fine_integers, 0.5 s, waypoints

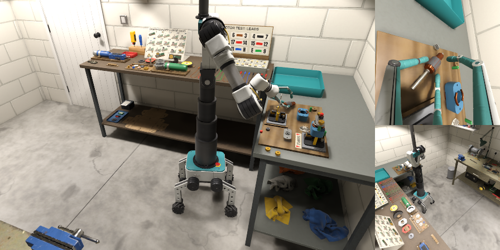R 522 32 896, 75 30 -59, 60 -69 40, 56, tips 0 -34 199, 30 17 199, -30 18 199. Base. Camera 22 -1445 1658, -9 83 -54, 100 9 -2
52203,3198,89567,24701,12011,13835,5641,0,-3442,19922,2992,1749,19929,-2990,1767,19923,0,0,0

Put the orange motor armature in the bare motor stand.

52211,3351,87656,24659,12325,13902,5668,0,-3455,19922,3058,1741,19928,-2986,1759,19922,14,-2,1
